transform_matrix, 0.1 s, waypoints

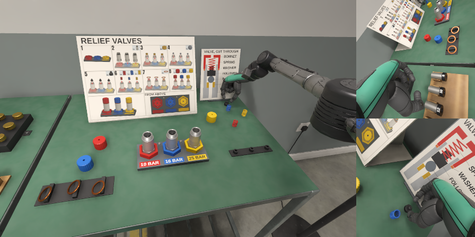R 663 -498 38, 0 0 -100, 94 34 0, 13, tips 15 27 124, 16 67 125, 6 43 74, -10 40 66, -21 39 60. L 521 361 152, 0 0 -100, -51 86 0, 13, tips 17 -27 107, 17 -67 108, 6 -43 74, -10 -41 66, -22 -40 59. Base. Head -22 31. Camera 151 -33 431, 71 -32 -63, -37 -93 6
right matrix: -0.340 0.941 0.002 0.663 0.941 0.340 0.001 -0.498 0.000 0.002 -1.000 0.038; gripper: 0.013; thumb: 0.015 0.027 0.124; index: 0.016 0.067 0.125; middle: 0.006 0.043 0.074; ring: -0.010 0.040 0.066; little: -0.021 0.039 0.060
left matrix: -0.862 -0.507 -0.003 0.521 -0.507 0.862 -0.003 0.361 0.004 -0.001 -1.000 0.152; gripper: 0.013; thumb: 0.017 -0.027 0.107; index: 0.017 -0.067 0.108; middle: 0.006 -0.043 0.074; ring: -0.010 -0.041 0.066; little: -0.022 -0.040 0.059
base: 0.000 0.000 0.000
head: -0.380 0.539

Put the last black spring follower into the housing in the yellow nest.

right matrix: -0.339 0.941 0.002 0.663 0.941 0.339 0.001 -0.498 0.000 0.002 -1.000 0.027; gripper: 0.012; index: 0.015 0.067 0.125
left matrix: -0.862 -0.507 -0.003 0.522 -0.507 0.862 -0.003 0.360 0.004 -0.001 -1.000 0.152; gripper: 0.014; thumb: 0.017 -0.026 0.107; middle: 0.006 -0.044 0.073; ring: -0.010 -0.041 0.064
head: -0.378 0.539
